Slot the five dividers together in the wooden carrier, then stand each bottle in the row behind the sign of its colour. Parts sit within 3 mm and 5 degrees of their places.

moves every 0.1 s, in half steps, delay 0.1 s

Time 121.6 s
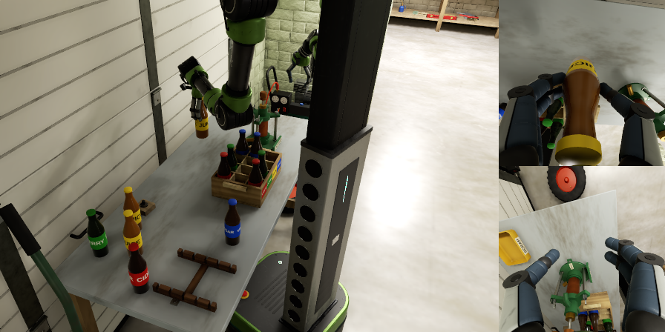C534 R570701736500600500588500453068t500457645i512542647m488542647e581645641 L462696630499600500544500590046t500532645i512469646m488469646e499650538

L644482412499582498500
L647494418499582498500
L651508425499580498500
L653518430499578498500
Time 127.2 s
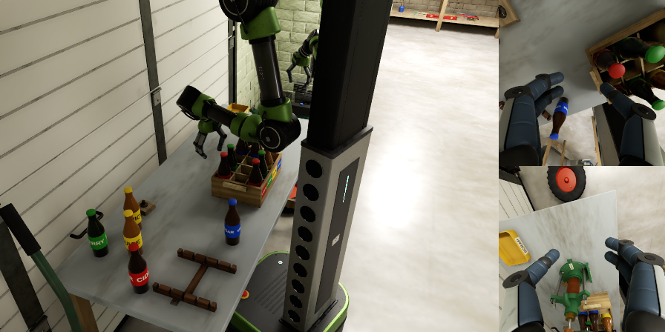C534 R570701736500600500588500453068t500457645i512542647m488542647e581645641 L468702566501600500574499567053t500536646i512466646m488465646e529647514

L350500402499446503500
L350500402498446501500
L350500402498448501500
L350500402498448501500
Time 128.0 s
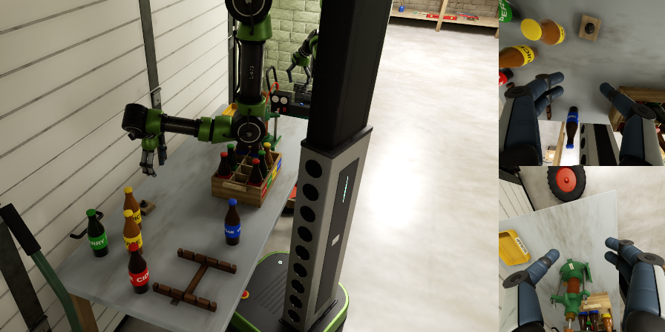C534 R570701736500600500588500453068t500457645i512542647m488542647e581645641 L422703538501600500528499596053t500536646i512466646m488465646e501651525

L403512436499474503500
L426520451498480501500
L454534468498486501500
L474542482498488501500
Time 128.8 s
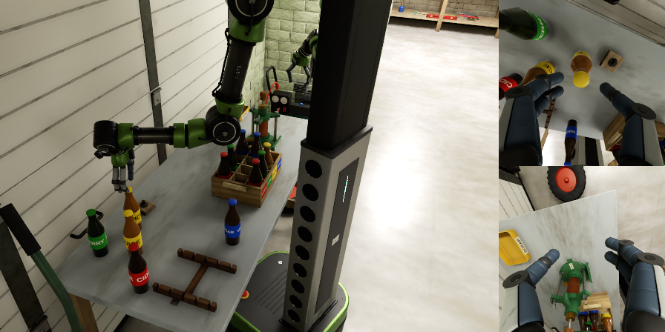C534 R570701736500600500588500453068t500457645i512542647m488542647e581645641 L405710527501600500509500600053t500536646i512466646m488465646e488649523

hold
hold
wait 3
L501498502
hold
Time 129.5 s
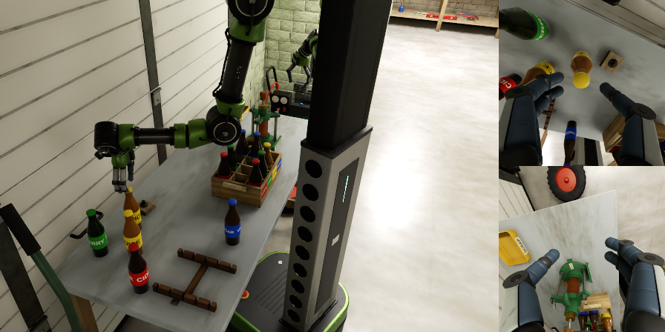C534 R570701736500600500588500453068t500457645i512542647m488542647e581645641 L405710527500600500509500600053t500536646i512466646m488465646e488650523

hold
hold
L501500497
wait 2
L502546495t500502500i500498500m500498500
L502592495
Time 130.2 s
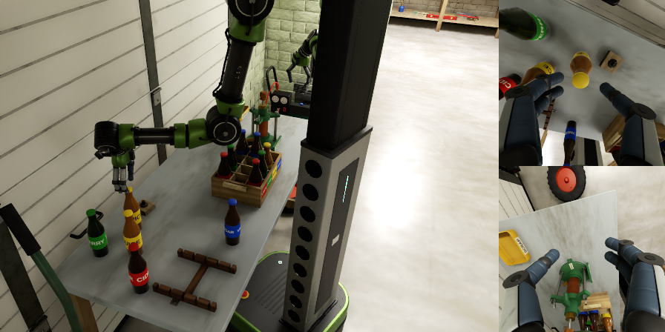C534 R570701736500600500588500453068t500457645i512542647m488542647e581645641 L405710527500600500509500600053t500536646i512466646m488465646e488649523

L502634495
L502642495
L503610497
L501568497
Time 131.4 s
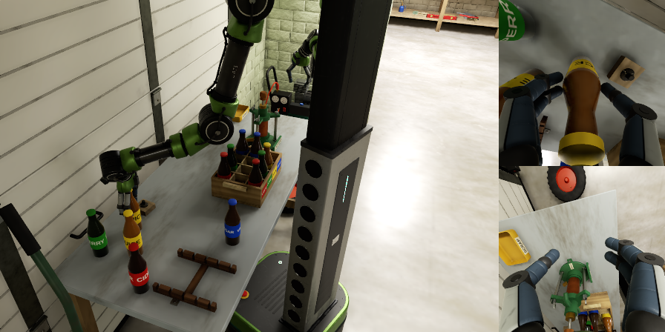C534 R570701736500600500588500453068t500457645i512542647m488542647e581645641 L405736526500600500509500600052t500535646i512466646m488466646e483648522

Lt500500499i500505500m500505500
Li500499500m500505500
Lt500494499i500503500m500503500
Lt500482496i500511498m500510498
L502498499t500472492i500519495m500517495
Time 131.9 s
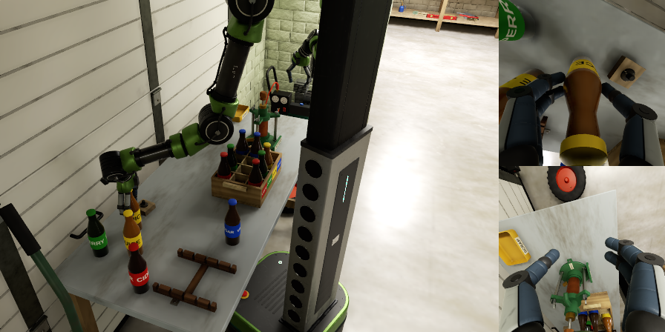C534 R570701736500600500588500453068t500457645i512542647m488542647e581645641 L405736526500600500509500600048t500534645i512468646m488469647e483648522

L502490499t500471491i500521495m500520495
L502480499i500522494m500521494
L500466500
L499452498501502502500m500522494
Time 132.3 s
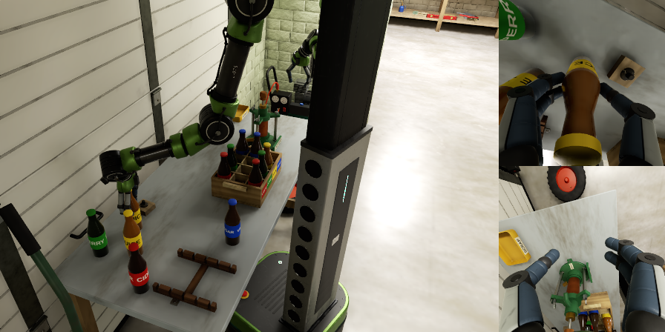C534 R570701736500600500588500453068t500457645i512542647m488542647e581645641 L405734526500600500509500600046t500532645i512468646m488469647e484649522

L502434499500506500500
L503420501500510500500
L502406506500514500500
L500398511500518500500
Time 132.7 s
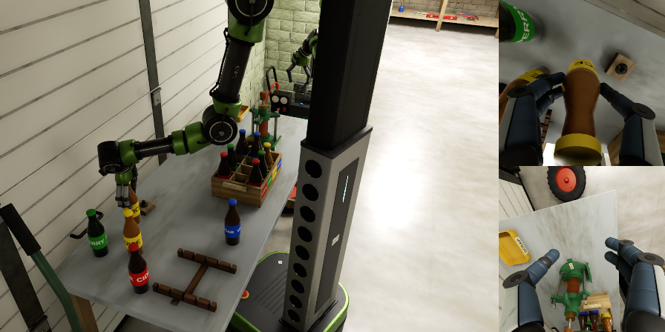C534 R570701736500600500588500453068t500457645i512542647m488542647e581645641 L405723527500600500513500599046t500532645i512468646m488469647e486649522

L499402522500520500500
L498410535500520500500
L496424553500520500500
L497434572500522500500
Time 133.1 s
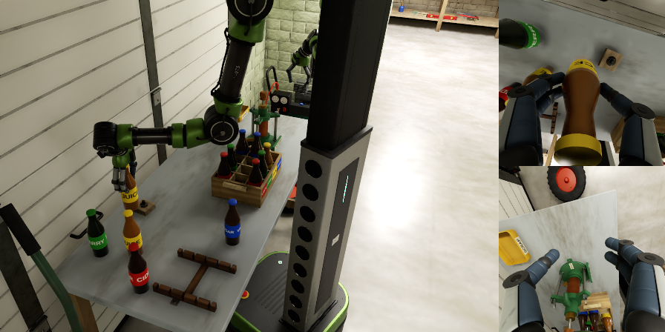C534 R570701736500600500588500453068t500457645i512542647m488542647e581645641 L405709531500600500523500597046t500532645i512468646m488469647e487649523

L499446594500526500500
L504456614500530500500
L515464633502534499500
L528470645502538499500
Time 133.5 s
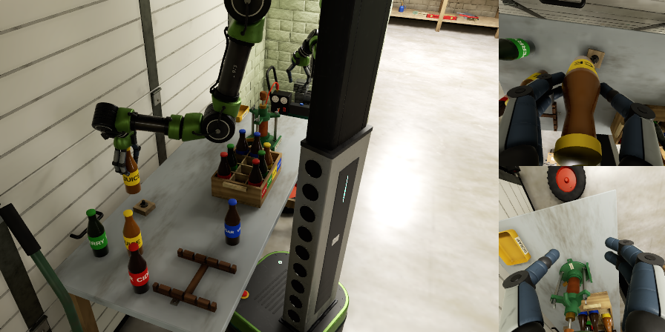C534 R570701736500600500588500453068t500457645i512542647m488542647e581645641 L405702548500600499538501593046t500532645i512468646m488469647e485649527

L548476653502544499500
L568482654500548500500
L586486651500550500500
L601490646502550499500
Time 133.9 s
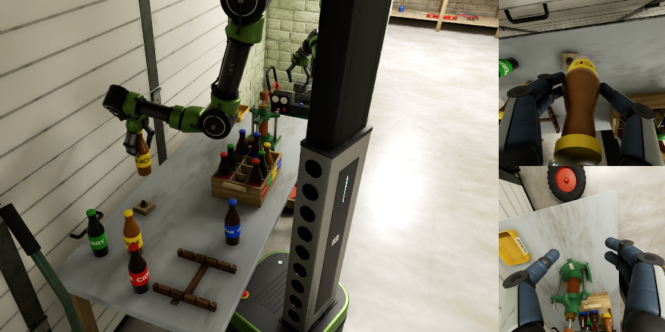C534 R570701736500600500588500453068t500457645i512542647m488542647e581645641 L413700571500600499559501581046t500532645i512468646m488469647e486649532

L615492637502550499500
L622494627502550499500
L631496618502550499500
L639498608502550499500
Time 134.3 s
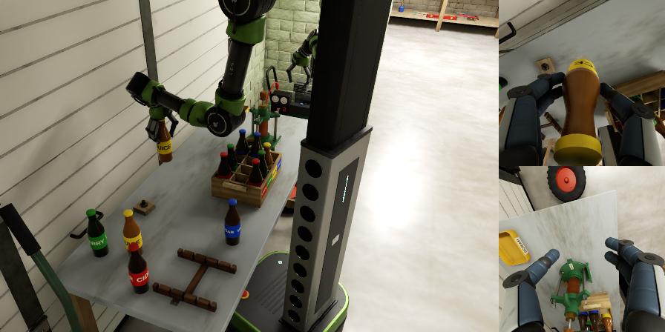C534 R570701736500600500588500453068t500457645i512542647m488542647e581645641 L431699592499600499578501562046t500532645i512468646m488469647e490649535

L648500599502550499500
L654500588502548499500
L659502573502546499500
L660504558502544499500
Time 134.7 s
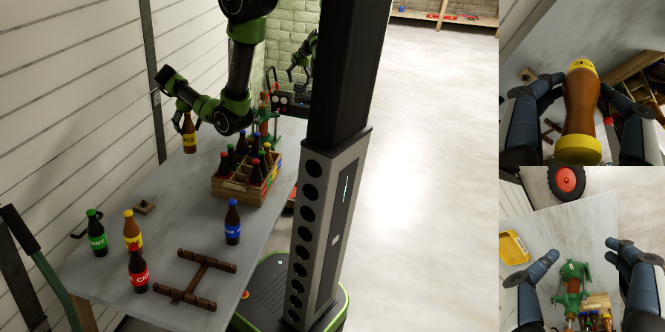C534 R570701736500600500588500453068t500457645i512542647m488542647e581645641 L454699607499600499592501540046t500532645i512468646m488469647e496650536

L656506542501540497500
L649510528501536497500
L636512516501530497500
L622516508502526499500
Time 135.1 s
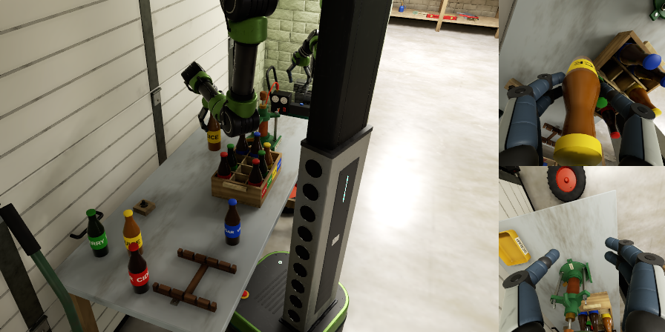C534 R570701736500600500588500453068t500457645i512542647m488542647e581645641 L478701613499600500598501520046t500532645i512468646m488469647e501651533

L604522500502520499500
L587526498502516499500
L564532495501512497500
L545532494501510497500
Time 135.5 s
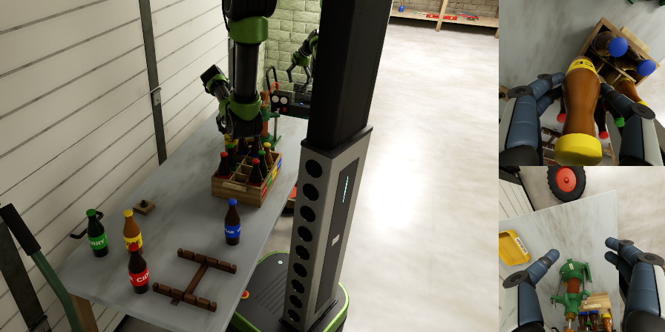C534 R570701736500600500588500453068t500457645i512542647m488542647e581645641 L493705614499600500599501510046t500532645i512468646m488469647e504651530

L526526495t500474492i500523493m500522493
hold
hold
hold
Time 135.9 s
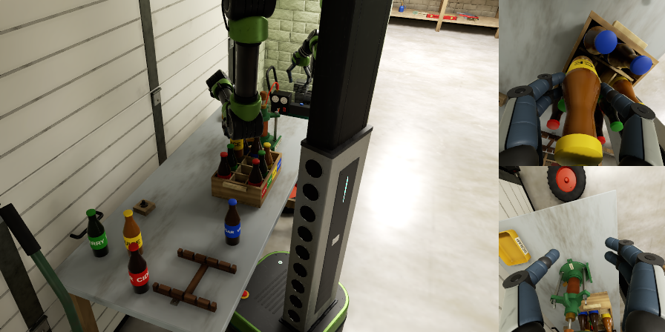C534 R570701736500600500588500453068t500457645i512542647m488542647e581645641 L496709613500600500600500508046t500532645i512468646m488469646e504651529

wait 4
L499496496
hold
hold
L499506498499500503500
L499522498
L499552498
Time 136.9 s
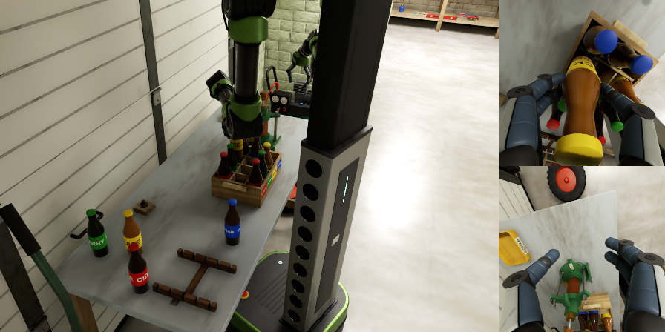C534 R570701736500600500588500453068t500457645i512542647m488542647e581645641 L496709613499600500600501508046t500532645i512468646m488469646e504651529

L499580498
L499602498
L499608498501500502500
L499592498
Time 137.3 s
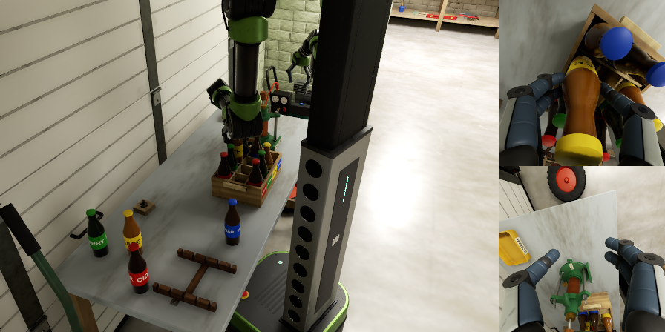C534 R570701736500600500588500453068t500457645i512542647m488542647e581645641 L495722613499600499600501508046t500532645i512468646m488469646e504651531

L500566496
L500538496
hold
hold
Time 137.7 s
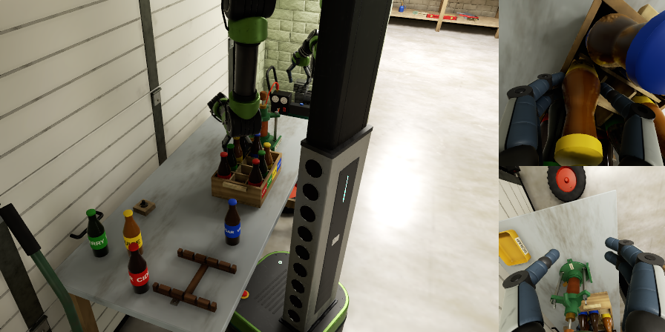C534 R570701736500600500588500453068t500457645i512542647m488542647e581645641 L495733613498600499600502508046t500532645i512468646m488469646e503651533

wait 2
L501500497t500480495i500517495m500517495
L501500497500502500500t500493499i500506499m500506499
Lt500501500i500499500m500499500
L501496497t500502500i500498500m500498500
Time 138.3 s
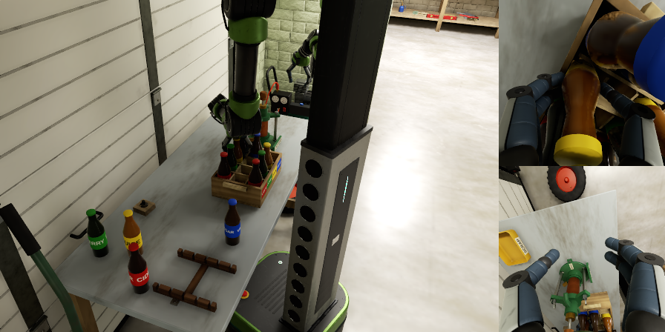C534 R570701736500600500588500453068t500457645i512542647m488542647e581645641 L495734613498600500600502507049t500533645i512467646m488468646e503651533

L501482497t500502500
L499460498
L499424496
L498392494m500499500
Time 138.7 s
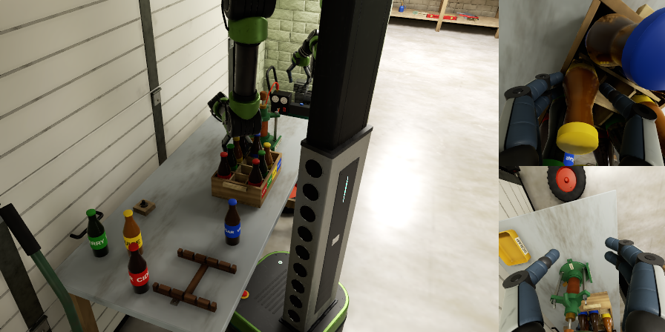C534 R570701736500600500588500453068t500457645i512542647m488542647e581645641 L495729613498600500600502507052t500535645i512466646m488466646e503651532

L495368487500492500500m500499500
L486360475500482500500t500501500
L469382450499472498500i500499500
L447414421499466498500
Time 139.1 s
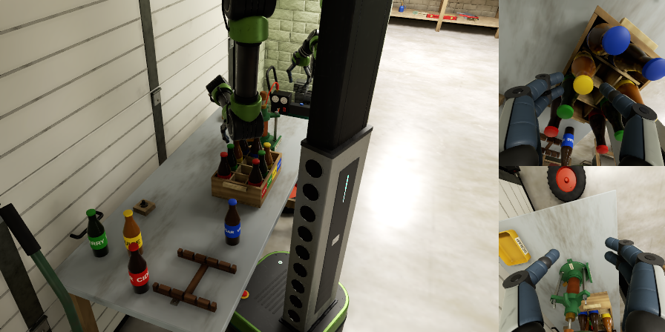C534 R570701736500600500588500453068t500457645i512542647m488542647e581645641 L494709611498600500599502513053t500535645i512466646m488465646e505651526

L428450392499460498500
L415474374500454500500t500501501
L408488361500448500500
L404496357498444501500
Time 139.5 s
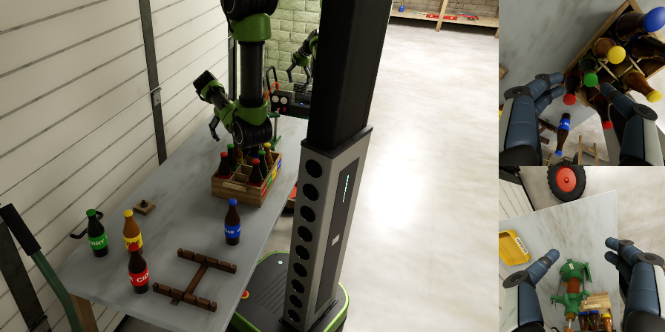C534 R570701736500600500588500453068t500457645i512542647m488542647e581645641 L481702594499600500593500536054t500536645i512465646m488465646e512650515

L403500355498440501500
L401502355498438501500
L403502355499436503500
L401502355499436503500
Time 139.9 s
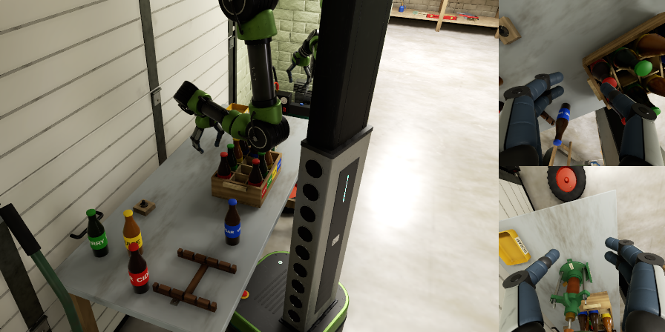C534 R570701736500600500588500453068t500457645i512542647m488542647e581645641 L466702572500600500577500563054t500537646i512465646m488465646e524648513

L403502353499434503500
L403502353498434501500
L401502353498434501500
L400500352498434501500
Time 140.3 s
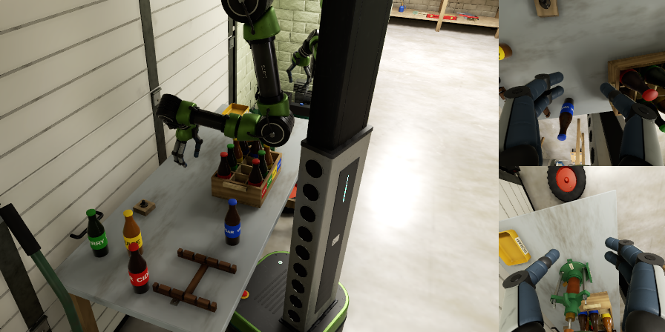C534 R570701736500600500588500453068t500457645i512542647m488542647e581645641 L451702551500600500551500586054t500537646i512465646m488465646e527649522

L400502352498436501500
L400500352498438501500
L400502352498440501500
L400502352498442501500
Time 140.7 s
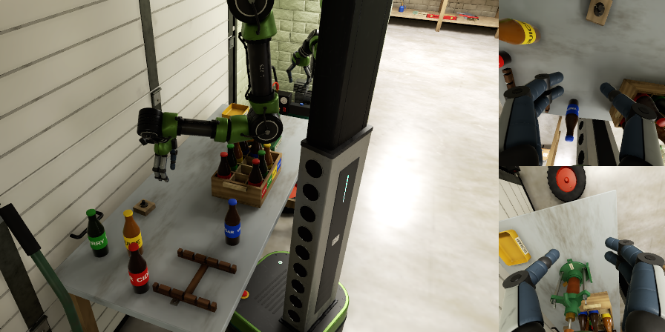C534 R570701736500600500588500453068t500457645i512542647m488542647e581645641 L435702529500600500520500598054t500537646i512465646m488465646e516650528

L400502352498444501500
L403502355500448500500
L410508367500456500500
L423516384498464501500
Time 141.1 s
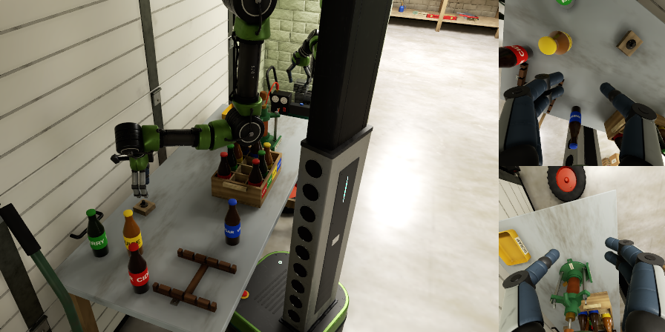C534 R570701736500600500588500453068t500457645i512542647m488542647e581645641 L420703507501600501492499600054t500537646i512465646m488465646e500651523

L446534418498472501500
L468546448498480501500
L486540475498486501500
hold
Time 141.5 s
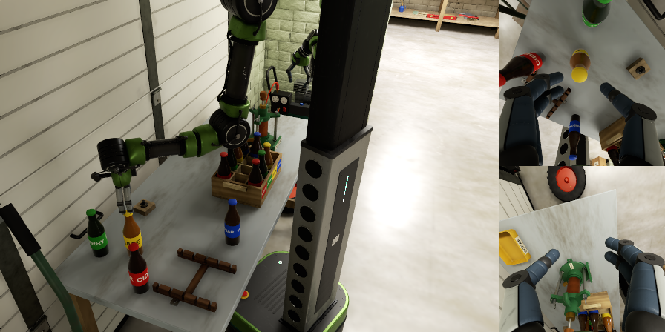C534 R570701735500600500588500453068t500457645i512542647m488542647e581645641 L413709497501600501479500598054t500537646i512465646m488465646e493650519

hold
hold
hold
hold
hold
